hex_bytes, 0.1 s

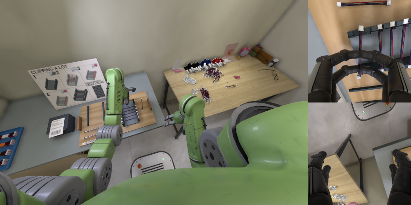R 148 598 228, 0 100 10, -100 0 3, 126, tips 18 -79 144, 18 78 144, -18 78 144, -18 -78 144. L -209 643 416, 0 100 0, 9 0 -100, 0, tips 18 7 130, 18 -6 129, -18 -8 131, -18 8 130. Base. Camera 710, 0 85 53, 100 0 0

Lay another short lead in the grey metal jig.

8008008008008008000008008008008008008008008008008008008007ED81081C80580273AFFF800800800800800800800800800800800800800800800
